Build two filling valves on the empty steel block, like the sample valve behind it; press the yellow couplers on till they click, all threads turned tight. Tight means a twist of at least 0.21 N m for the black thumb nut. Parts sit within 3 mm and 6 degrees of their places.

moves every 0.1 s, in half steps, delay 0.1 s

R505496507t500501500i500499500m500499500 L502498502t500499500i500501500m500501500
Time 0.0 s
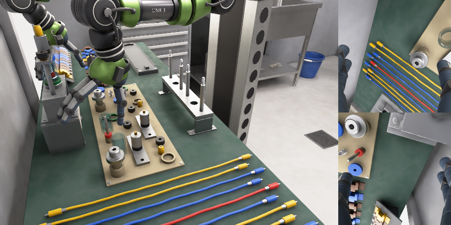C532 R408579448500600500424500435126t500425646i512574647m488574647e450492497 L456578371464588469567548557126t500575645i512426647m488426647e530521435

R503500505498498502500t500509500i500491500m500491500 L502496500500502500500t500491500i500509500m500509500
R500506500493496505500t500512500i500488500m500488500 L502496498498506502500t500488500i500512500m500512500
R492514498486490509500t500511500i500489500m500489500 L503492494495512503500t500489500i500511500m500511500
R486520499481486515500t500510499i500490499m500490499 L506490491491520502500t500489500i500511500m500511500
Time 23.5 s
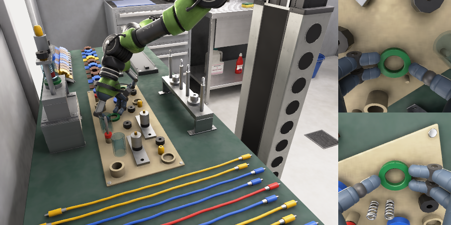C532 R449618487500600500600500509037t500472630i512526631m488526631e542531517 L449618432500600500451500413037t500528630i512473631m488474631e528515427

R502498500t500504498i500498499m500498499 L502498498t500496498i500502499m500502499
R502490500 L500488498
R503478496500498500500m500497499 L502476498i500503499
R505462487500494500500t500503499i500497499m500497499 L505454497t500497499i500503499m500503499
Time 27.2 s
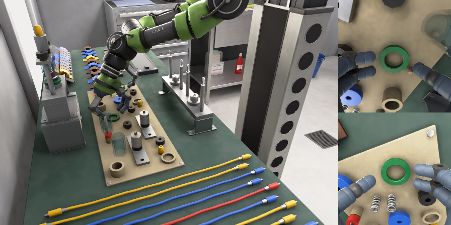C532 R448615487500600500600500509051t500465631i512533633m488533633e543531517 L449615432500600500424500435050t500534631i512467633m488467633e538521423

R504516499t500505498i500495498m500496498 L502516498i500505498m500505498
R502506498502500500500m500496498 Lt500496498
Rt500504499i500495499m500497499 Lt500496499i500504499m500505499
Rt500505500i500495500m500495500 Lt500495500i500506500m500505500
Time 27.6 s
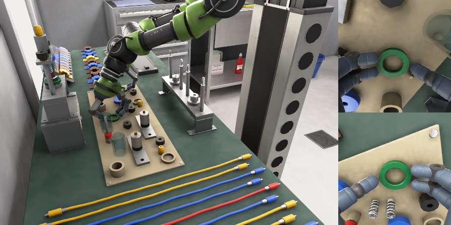C532 R449618487500600500600500509043t500470630i512529631m488529631e542531517 L449618432500600500424500435042t500530629i512471631m488471631e536520423

R502498500500500500500t500505500i500495500m500495500 Lt500495500i500505500m500505500
Rt500505500i500495500m500495500 Lt500495500i500505500m500505500
Rt500505500i500499500m500495500 Lt500499499i500501499m500501499
Rt500505500i500501500m500500499 Lt500498499i500502499m500502499
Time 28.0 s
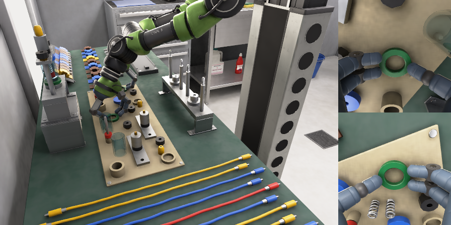C532 R449617487500600501600500509033t500475629i512524631m488525631e542531517 L449617432500600500424500435032t500525629i512476631m488476631e536521423

R502498498t500501499i500498499m500498499 L502498498t500497498i500502498
R502496498t500503498i500496499m500496498 L502494498m500502499
R502488498t500503498i500495498m500494498 L504486499t500496499i500503499m500503499
R503478496500498500500t500504498m500496499 L504476499
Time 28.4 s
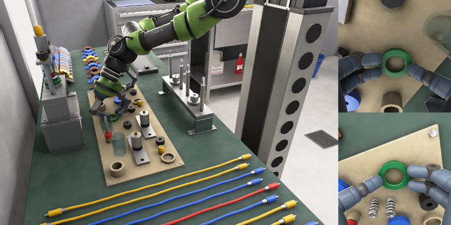C532 R449617487500600501600500509033t500475630i512525631m488525631e542531517 L449617432500600500424500435033t500525629i512476630m488475630e537521423

R504464489500496500500 L509462494
R509454477500492500500t500505498 L519448487
R513444456500488500500 L538432475
R521438435500482500500 L556422464
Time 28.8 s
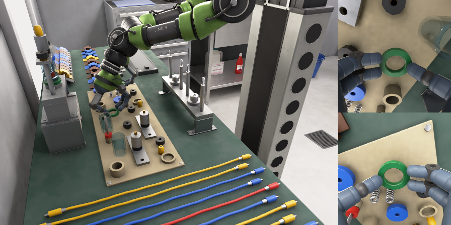C532 R449610483500600501599500514033t500475630i512524631m488525631e544531518 L452608430500600501424500435032t500525629i512476631m488475630e545525421

R533434415500476500500 L578420456
R546436403500472500500 L594422455
R562442400500468500500 L610430460
R575448407498466500500 L617438466
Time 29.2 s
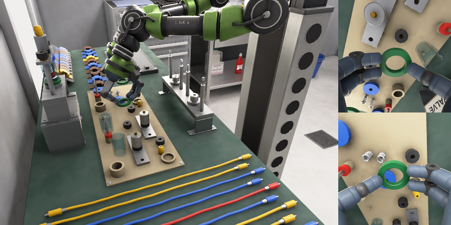C532 R455600469499600501596500527033t500475630i512524631m488525631e544530519 L465596423499600501424500435032t500525629i512476631m488475630e560529416

R593454422498464498500 L625446476
R607460442498462498500 L629454487
R620468469500462498500 L632462502
R627478496500464500500 L632472512
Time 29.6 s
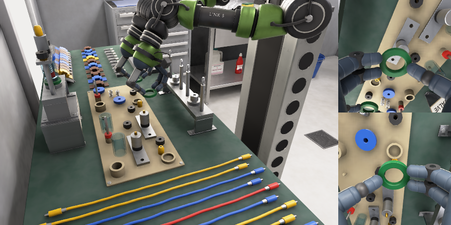C532 R472592456500600501588500548033t500475630i512524631m488525631e547530524 L487587420499600501424500435032t500525629i512476631m488475630e582531411

R626486523498468500500 L630484525
R620492542498470498500 L624496534
R604498551498474498500 L606514539
R586504551500480498500 L586528539
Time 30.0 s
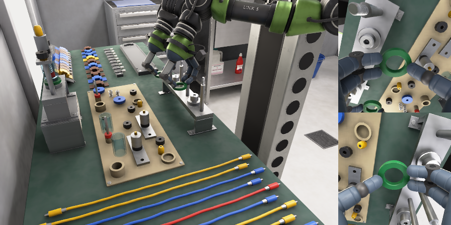C532 R494589460499600501576500565033t500475630i512524631m488525631e555526540 L509584424499600500424499435032t500525629i512476631m488475630e601527403

R563510543500488498500 L555536529
R542514533500492498500 L529538518
R523512519 L511526508
hold
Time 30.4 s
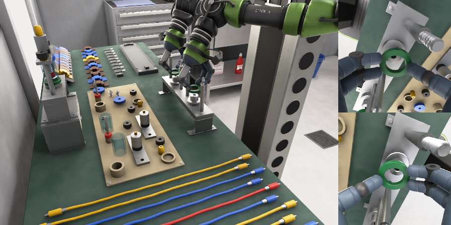C532 R505591468500600501570500571033t500475630i512524631m488525631e560520553 L519591429500600500424500435032t500525629i512476631m488475630e605525395

R502502502
hold
hold
hold
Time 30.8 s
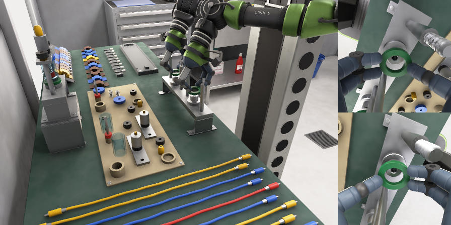C532 R505591468500600501570499571033t500475630i512524631m488525631e560520554 L519591430500600501424500435032t500525629i512476631m488475630e605525395

hold
hold
R500500500 L498500502
hold
L500500500
R500500500
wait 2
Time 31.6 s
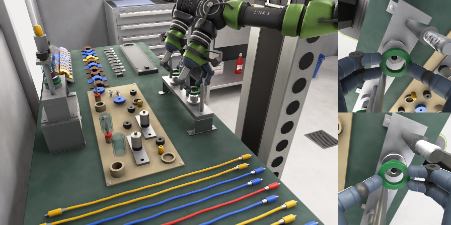C532 R505591468500600501570499571033t500475630i512524631m488525631e560520553 L519591430500600501424500435032t500525629i512476631m488475630e605525395

R500506500 L502506500
R500512500498500500500 L504512501
R500518502 L504518501
R502520500 L502522500
R502522500 L500522500
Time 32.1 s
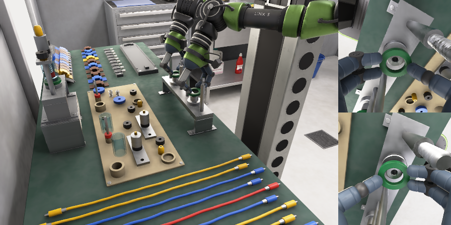C532 R505594468500600500570500571033t500475630i512524631m488525631e560520553 L519593430500600500424500435032t500525629i512476631m488475630e605525395

R500522500 L500522500
R500522500 L500522500
R500520500 L500522500
R502514500
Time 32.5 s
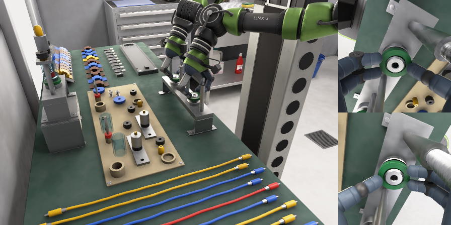C532 R505597468500600500570500571033t500475630i512524631m488525631e560520552 L519597430500600500424500435032t500525629i512476631m488475630e604525395

L502506500
L502504500
hold
L502504500500500500500
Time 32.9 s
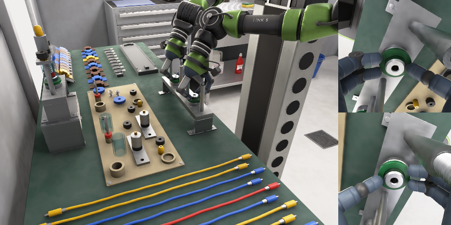C532 R505598468500600499570500571033t500475629i512525631m488525631e560521552 L519598430499600500424500435032t500525629i512475631m488475631e604525395

hold
hold
hold
Lt500503506i500500503m500500503
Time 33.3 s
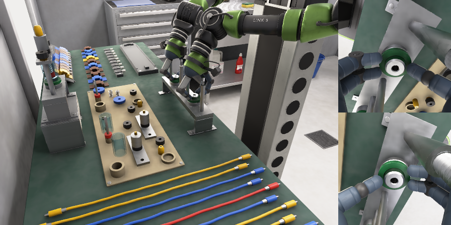C532 R505598468500600499570500571033t500475629i512525631m488525631e560521552 L519599430499600500424499435032t500525629i512475631m488475631e604525395

Lt500519516i500481515m500482515
Lt500539518i500462517m500462517
Lt500546515i500455511m500455511
Lt500534502i500469502
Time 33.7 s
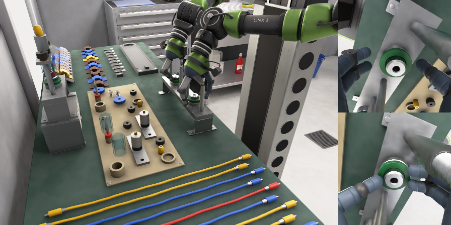C532 R505598468500600499570501571033t500475629i512525631m488525631e560521552 L519599430499600500424499435084t500550646i512449647m488449647e604525395

hold
Li500496499m500496499
hold
Ri500497500m500496498 Lt500501500
Rt500501503i500502505m500501504
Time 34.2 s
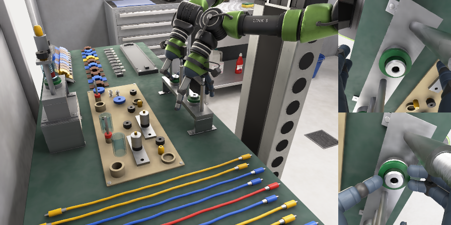C532 R505598468500600499570500571033t500475629i512525631m488525631e560521552 L519599430499600500424500435126t500575645i512427647m488427647e604525395

Rt500483515i500518515m500518514
Rt500462518i500538516m500537516
Rt500450514i500544510m500544510
hold
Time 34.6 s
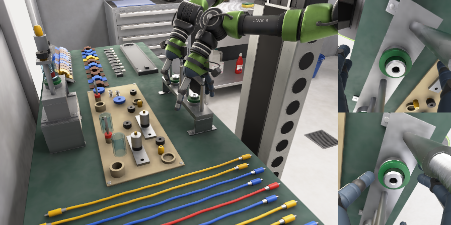C532 R505599468500600500570500571082t500452646i512551647m488550647e560520552 L519599430499600500424500435126t500575645i512427647m488427647e604525395

hold
Rt500494499i500504499m500505499
hold
R500496500t500504500i500497500m500496500 L500498500t500496500i500503500m500504500
R500482500t500512500i500489500m500488500 L500486500t500488500i500511500m500511500
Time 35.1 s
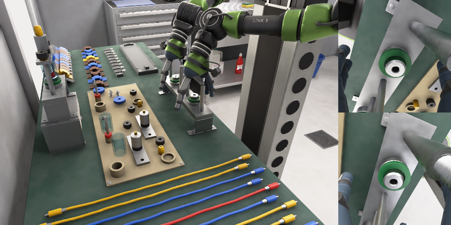C532 R505599468500600500570500571126t500425646i512573647m488573647e560521552 L519599430499600500424500435126t500575645i512427647m488427647e604525395

R498468500i500489500m500488500 L500468500t500488500i500511500m500511500
R487456491500502500500t500510499i500490499m500489499 L496444497500502500500t500489499i500510499m500510499
R471454480500506500500t500510499i500490499m500489499 L489426496500504500500t500489499i500510499m500510499
R448456465500512500500t500511500i500490500m500488500 L472420488500506500500t500488500i500510500m500511500
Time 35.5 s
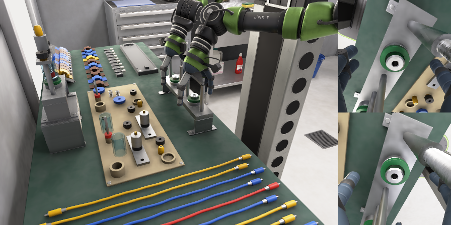C532 R504594468500600500571500571106t500438646i512561647m488560647e560520552 L519594430499600500424500435106t500562646i512439647m488439647e605525395

R427460457500516500500t500512500i500489500m500487500 L455422481500506500500t500487500i500511500m500512500
R409466456500520500500t500512500i500488500m500487500 L432436470500508500500t500487500i500512500m500512500
R400474460502522500500t500511500i500489500m500488500 L418450463500510500500t500488500i500511500m500512500
R394480467502524500500t500512500i500488500m500488500 L404468459500510500500t500488500i500512500m500512500
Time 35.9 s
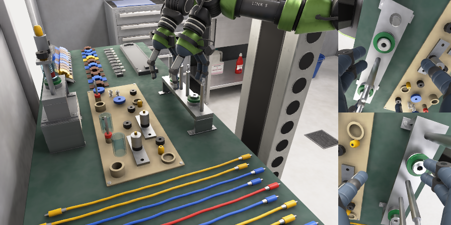C532 R493587461500600500577500564079t500451646i512548647m488545646e557525541 L512580427499600501421500438078t500547645i512452647m488452647e604526400

R393484473502526502500t500512500i500488500m500488500 L400482458500510500500t500488500i500512500m500512500
R392488481500528502500t500512500i500488500m500488500 L398496458498512500500t500488500i500512500m500512500
R392492487500528502500t500512500i500488500m500488500 L400504458498512502500t500488500i500512500m500512500
R393494497500528500500t500512500i500488500m500490500 L401512456498512502500t500490500i500512500m500512500
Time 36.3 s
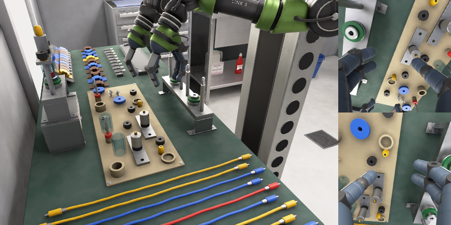C532 R471584455500600500587500549047t500467646i512533647m488530646e546530523 L492577418500600501417501445047t500531645i512467647m488468647e589530410

R391498503500528502500t500506500i500495500m500495500 L403518456500512502500t500495500i500505500m500505500
R392502511500526502500t500505500i500494500m500497500 L402524458500512502500t500496500i500506500m500505500
R395504518502526502500t500503499i500498499m500498500 L404528459500510502500i500502499m500502499
R397508527502524500500t500506498i500495499m500495499 L406530461500510502500t500494499i500505499m500505499
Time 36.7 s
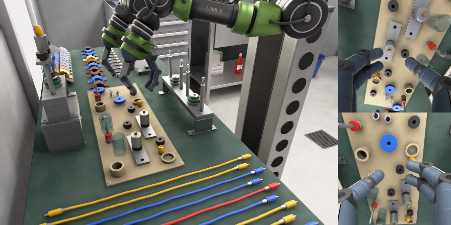C532 R454584455500600500593500536031t500476646i512525647m488523646e538531515 L476580411500600501413501450031t500524645i512475647m488476647e577531412

R402514532502522500500t500502500i500498500m500499500 L410534462500508500500t500498500i500502500m500502500
R416520534500518502500t500499500 L417536465500508500500t500495498i500504499m500504499
R430524533500514502500t500498501 L429536470500506502500t500502501i500500501m500499501
R454528526 L449534478
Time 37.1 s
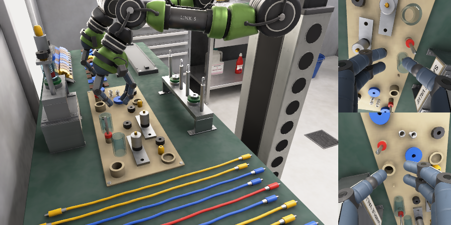C532 R435587460501600500597499522025t500479645i512522646m488520646e526530508 L460586404501600501411501455024t500520645i512479646m488480646e562529412

R472526517500506502500 L468528486500502502500
R488518510 L485518493t500502500
hold
hold
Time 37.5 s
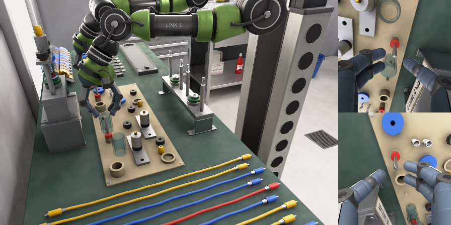C532 R428591463500600500598500518027t500478645i512522647m488521646e522529507 L452592400500600501410501457026t500522646i512478647m488479647e554528411

hold
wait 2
R504498499
L504498501
hold
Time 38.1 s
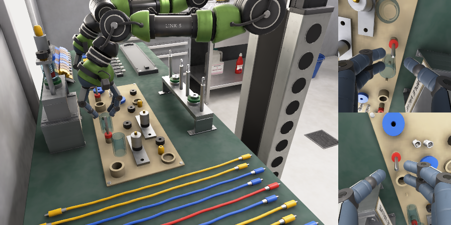C532 R428592464500600500598500518027t500478645i512522647m488521646e522529507 L452592400500600501410500457027t500523645i512478647m488479647e554528411

hold
hold
R502512500 L502512500
R502528500 L502528498
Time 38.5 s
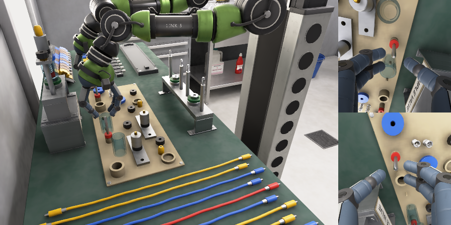C532 R429592463500600500598500518027t500478645i512522647m488521646e522529507 L452592400500600501410500457027t500523645i512478647m488479647e554528411

R502548500 L502548498
R504562501 L502562498
R504570501 L502570500
R502570502 L502570500
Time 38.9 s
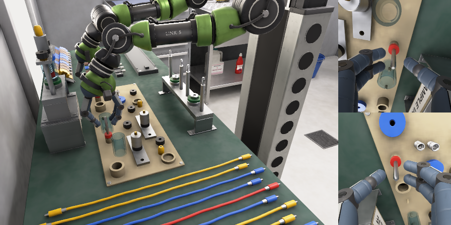C532 R429601463500600500598500518027t500478645i512522647m488521646e521529507 L452601400500600501410501457027t500523645i512478647m488479647e553527411

R502558500 L502556500
R502542500t500504500i500496500m500496500 L502542500t500496500i500505500m500505500
R502524500t500505500i500495500 L504524501t500495500i500506500m500506500
R502512500t500505500i500495500m500496500 L504512501t500495500i500506500
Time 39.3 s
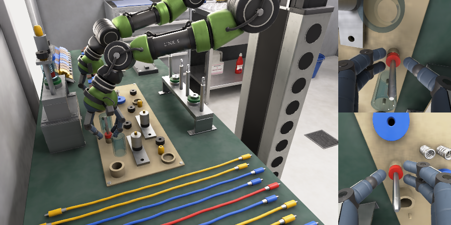C532 R429611464500600500598500518023t500480645i512520647m488519646e519528505 L452611400500600501410501457024t500521645i512480647m488480647e550527411

Rt500505500i500495500m500496500 Lt500495500i500506500m500506500
Rt500505500i500495500m500496500 Lt500495500i500506500m500506500
Rt500501500i500495500m500495500 Lt500501500i500502499m500506499
Rt500502499i500498499m500499499 Lt500497498i500503498m500502498
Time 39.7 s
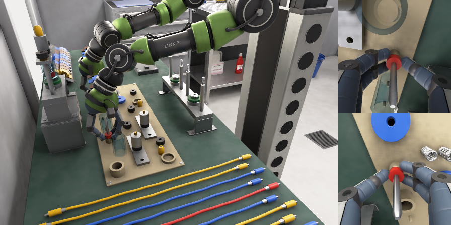C532 R429612464500600500598500518015t500484646i512516647m488516647e519528505 L452612400500600501410500457014t500517646i512485648m488486648e550526411

Rt500506497i500496498m500497498 Lt500493497i500505497m500504498
R502496500t500510496i500495497m500495498 L500496500i500505498m500503498
R502480500 L500482500
R506462501t500508497i500494498m500494498 L506464501
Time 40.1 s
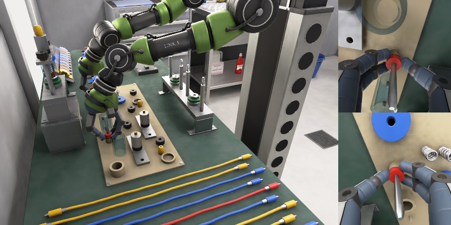C532 R429611464500600500598500518013t500485645i512515646m488516646e519528505 L452611400500600501410500457013t500516645i512486647m488486646e550527411

R526442501i500493498 L523444509m500504498
R553432502 L547434519
R585432504 L573432531i500506498
R607440507 L594440539t500493498m500505499
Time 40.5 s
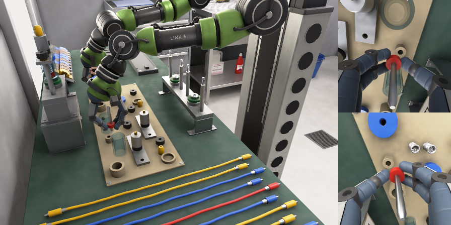C532 R434602464500600500598500518013t500486645i512515647m488515646e524529508 L456602402500600501410500457013t500516645i512486647m488486646e556528412

R619450507 L605450545t500492497i500507497m500506498
R623458506 L609456546
R623464506 L611462548i500507498
R623466506 L611466548
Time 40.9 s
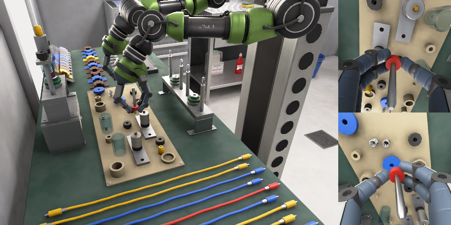C532 R455593465499600500598501518013t500486645i512515647m488515646e541531517 L475593410499600500410500457013t500516645i512486646m488486646e575531413

R625468506 L611468548
R627472507 L613470549
R629476507 L615474549
R627478507 L615478547
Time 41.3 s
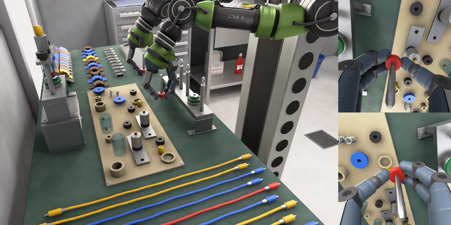C532 R477587466499600500598501518013t500486645i512515647m488515646e553528531 L495587419500600500410500457013t500516645i512486647m488486646e593529409

R621484505 L609484546
R611490506 L598490542
R589500505 L577500533
R562508504 L555508523
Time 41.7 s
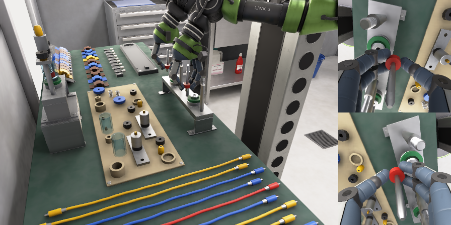C532 R499585468499600500598501518013t500486645i512515647m488515646e554524547 L514585427499600500410500457013t500516645i512486647m488486646e607525400

R533510500 L528510512
L511506504
hold
hold
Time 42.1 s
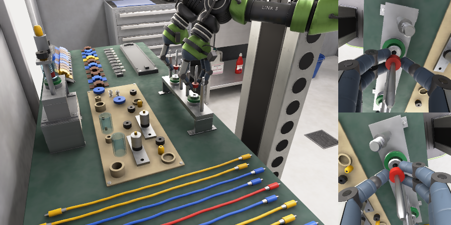C532 R504586468500600500598500518013t500486645i512515647m488515646e551522552 L519586430500600500410500457013t500516645i512486647m488486646e609523394

R502498500
R502500500
R500504500501500496500 L500504500500502498500
R496512497502500492500t500506498i500493497 L498510502499502494500
R496520497502500492500 L498516502
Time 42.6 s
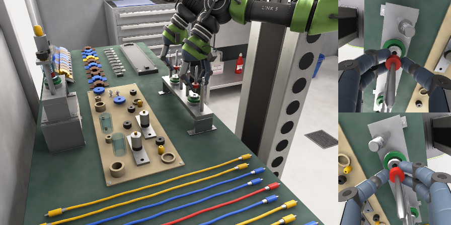C532 R505587468501600500598499518013t500486645i512515647m488515646e551523552 L519587429501600501409501457013t500516645i512486647m488486646e609523394

R498528500 L498520500
R500532502 L500522500
R500528500 L500522500
R502518500 L500520500
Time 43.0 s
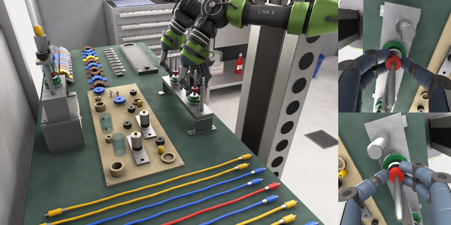C532 R504592468504600501598496518013t500485645i512515646m488515646e552523549 L519590429503600500409503458013t500516645i512486647m488486646e608524396

R502508500 L500518500
L502512500
hold
L502504500t500493498i500508497
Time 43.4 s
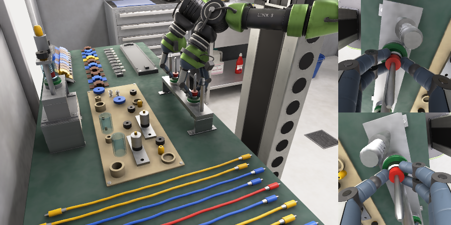C532 R504593468504600501598496518013t500485645i512515646m488515646e552523549 L518593430503600500409503458012t500515645i512486647m488486646e608524396

hold
hold
Rt500503499i500497499m500497499 Lt500497499i500504499m500503499
R500500500t500501500i500500501m500500501 L502502500t500499500i500500501m500500501
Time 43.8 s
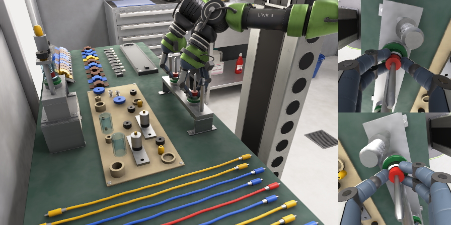C532 R504593468504600501598496518013t500485645i512515646m488515646e552523549 L518593430503600500409502458013t500516645i512486647m488486646e608524396

R500498500t500499500i500502500m500502500 L502500500t500501500i500498500m500498500
R500496500t500497500i500503500m500503500 L502498500t500503500i500497500m500497500
R500490500t500496499i500504499m500504499 L502492500t500504500i500496500m500496500
R502482500t500496500i500504500m500504500 L500482500t500505500i500494500m500495500
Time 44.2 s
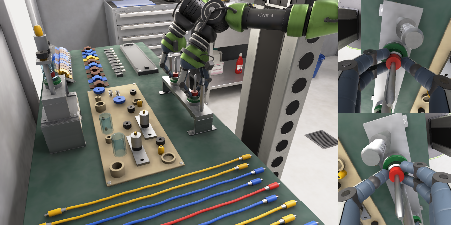C532 R504592468504600501598496518019t500482645i512518646m488518646e552524549 L519593430503600500409503458019t500519645i512483647m488483647e608524396

R502466500t500496500 L500464500500498500500
R502446500 L503448496500496500500t500503501m500496500
R500422500500502500500 L507426485500492500500t500510501i500490500m500490500
R496406501500506500500t500502500i500498500m500497500 L512410472500488500500
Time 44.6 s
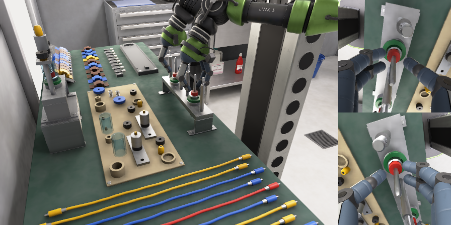C532 R504586468504600501598496518025t500479645i512520646m488521646e552523550 L519586429503600500410503456027t500523645i512478647m488479647e608524395

R479408502500518500500m500498500 L514402450500484502500t500507500
R461420502502532500500m500498500 L517404432500480502500
R440450505502542500500t500502500i500498500m500498500 L515410413500476500500m500498500
R430476505502544500500t500506499i500495499m500495499 L511418402498472500500
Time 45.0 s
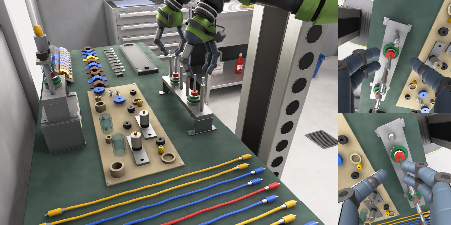C532 R500570468504600500600496505021t500481645i512519646m488519646e553524547 L521569420502600501415502447044t500531646i512470647m488471647e614522397

R427500506502544500500t500501500i500499500m500499500 L502428394498470500500
R431512507502544502500t500499501 L493438389498470502500
R437518508502546502500i500502501 L482446384498470502500
R442522507502546502500 L470454384498470502500
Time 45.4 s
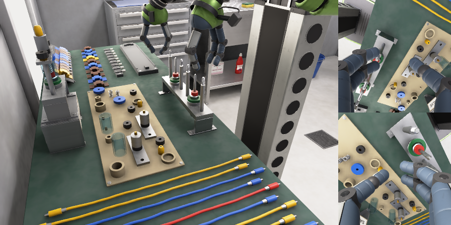C532 R486570469504600500596497474018t500482645i512517646m488517646e551528533 L521555398501600501428502431044t500531646i512469647m488470647e616522415

R444524505502544502500 L458466384498472500500
R446526506502544500500 L447476386498472500500
R446526504502544500500 L436490392498474500500
R448526504502544502500 L430502401498476502500
